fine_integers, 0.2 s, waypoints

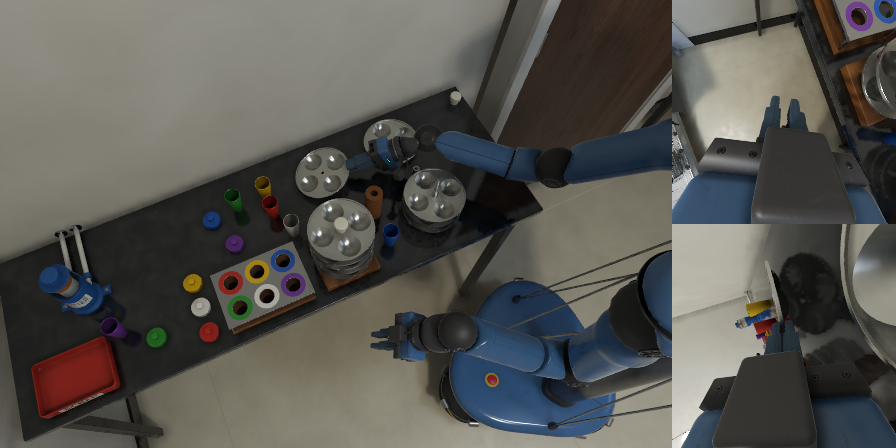R 760 36 53, 67 61 -41, -30 -28 -91, 5. L 425 404 99, 57 31 -76, 51 -86 4, 14. Base. Camera 333 639 1234, 27 -33 -90, -81 -59 -3
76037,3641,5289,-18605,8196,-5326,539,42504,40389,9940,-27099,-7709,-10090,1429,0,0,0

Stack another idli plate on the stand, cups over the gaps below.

76035,3636,7765,-17063,7513,-5863,0,42483,40420,9941,-27098,-7709,-10091,1429,6,-14,-3
